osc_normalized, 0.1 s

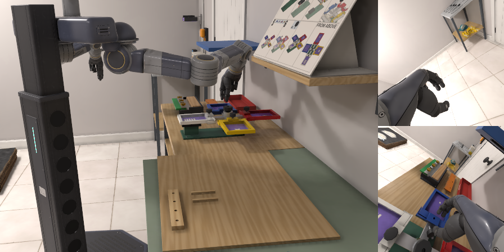R 543 -324 139, -14 1 -99, 64 76 -8, 30, tips 15 24 125, 23 69 125, 6 70 125, -10 41 65, -22 39 60. L 467 492 154, -1 0 -100, -58 -82 1, 34, tips 15 -22 124, 24 -71 125, 6 -71 125, -10 -41 66, -21 -39 60. Base. Camera -732 -1259 517, 71 64 -31, 67 -75 -2

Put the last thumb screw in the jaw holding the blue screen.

[-0.004, -0.008, 0.006, -0.010, 0.039, -0.123, 0.37, 0.000, 0.000, 0.000, 0.000, 0.000, 0.000, 0.000, 0.000, 0.000, 0.000, 0.000, 0.000, 0.000, 0.000, 0.000, 0.000, 0.000, 0.000, 0.000, 0.000, 0.000, 0.29, 0.000, 0.000, 0.000, 0.000, 0.000, 0.000, 0.000, 0.000, 0.000, 0.000, 0.000, 0.000, 0.000, 0.000, 0.000, 0.000, 0.000, 0.000]
